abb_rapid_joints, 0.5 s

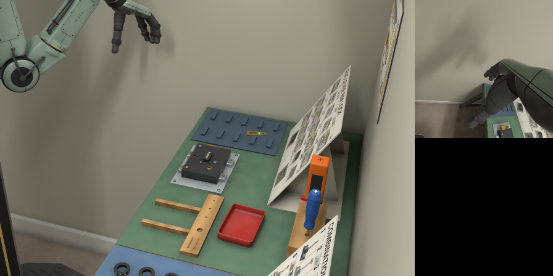R joints 30 0 139 11 -103 -12, 456 -151 277, 0 0 -100, 98 -21 0, 115, tips 19 -13 148, 27 125 149, 5 126 150, -16 126 145. Torso joints 817. Base. Camera -821 -1120 899, 75 41 -52, 50 -87 4
MoveAbsJ [29.9,-0.3,139.2,10.8,-102.8,-11.8], vmax, fine, tool0;
g_MoveTo 115.2;
Set_thumb [19.4,-12.8,147.5];
Set_index [27.3,125.1,149.1];
Set_middle [5.2,125.7,149.9];
Set_ring [-16.2,126.1,145.4];
Set_torso [817.2];
Set_base [0.0,0.0,0.0];

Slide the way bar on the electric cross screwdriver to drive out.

Set_thumb [19.3,-12.8,147.6];
Set_base [31.4,-4.1,-15.6];
